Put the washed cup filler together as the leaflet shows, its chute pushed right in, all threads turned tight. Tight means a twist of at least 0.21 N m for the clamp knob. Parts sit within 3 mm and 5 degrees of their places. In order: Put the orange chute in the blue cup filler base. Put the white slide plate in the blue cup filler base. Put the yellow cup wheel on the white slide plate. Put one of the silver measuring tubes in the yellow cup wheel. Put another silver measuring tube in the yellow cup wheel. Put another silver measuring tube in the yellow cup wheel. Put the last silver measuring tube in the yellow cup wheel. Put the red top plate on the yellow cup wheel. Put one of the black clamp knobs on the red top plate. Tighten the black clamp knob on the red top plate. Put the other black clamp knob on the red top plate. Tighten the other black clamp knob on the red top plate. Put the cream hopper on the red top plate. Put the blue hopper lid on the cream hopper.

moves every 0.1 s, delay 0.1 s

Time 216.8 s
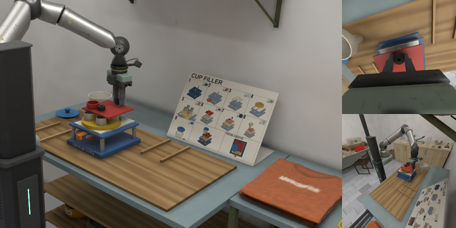C521 R458656685500600500566500424028e376561671

R500501499500476500510
R500501499500451500507
R500501499500443500500e508487489
R499500500500442500500
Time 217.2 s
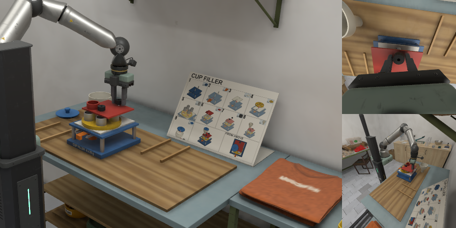C521 R458656685500600500593500463035e378559669

R499500501500442500500
R501499500500443500500
R500500500500443500500
R500500500500443500500
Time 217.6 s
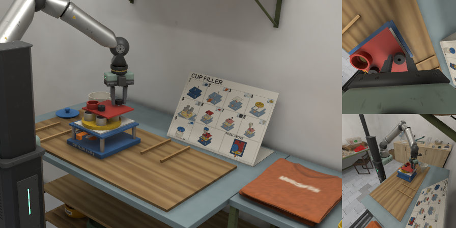C521 R458656685500600500587500549035e383552663

R500500500500443500500
R500500500500443500500
R500499500500442501500
R500499500500442501500
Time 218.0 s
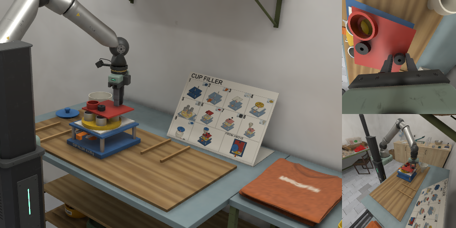C521 R458656685500600500517500599035e388547656

R500500500500443500500
R500500500500443500500
R500500500500443500500
R500500500500442500500
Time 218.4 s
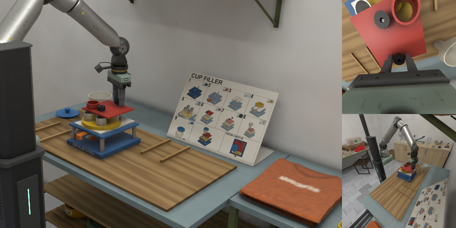C521 R458656685500600500434500575035e394544650

R500500500500442500500
R500500500500443500500
R500500500500443500500
R500500500500443500500
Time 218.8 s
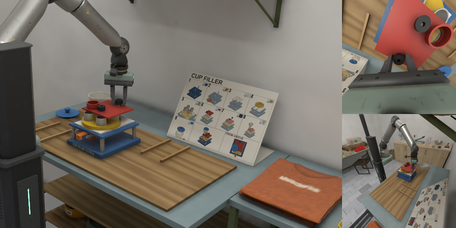C521 R458656685500600500400500495035e400542644

R500500500500443500500
R500500500500443500500
R500500500500442500500
R500500500500446500500
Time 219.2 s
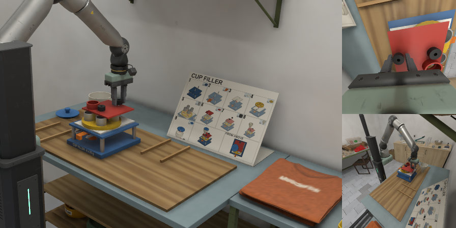C521 R458656685500600500440500420035e406541638

R500500500500468500500
R500501500500494500464
R500501500500523500500
R500500499500547501500
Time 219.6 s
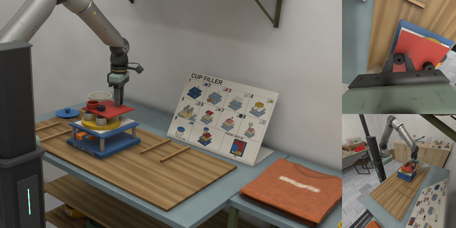C521 R458656685500600500470500405029e409541634

R499500499500557500500
R499500499500558500500
R499500499500558500500
R500500499500558500500
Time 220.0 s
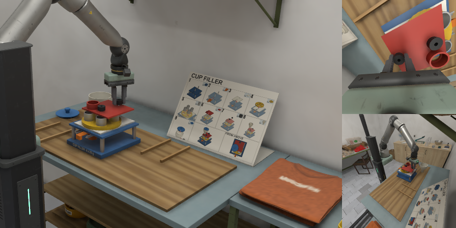C521 R458656685500600500409500460028e404541640

R500500499500558501500
R499500499500558500500
R499500499500558500500
R499500499500558501500
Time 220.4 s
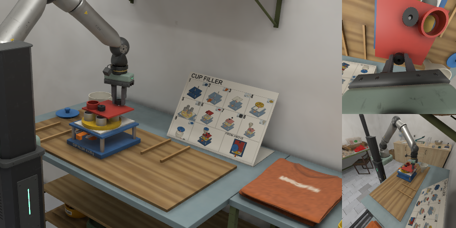C521 R458656685500600500411500546028e398542646

R500500499500558500500
R500500499500558500500
R499500499500557500500
R499500499500557500500
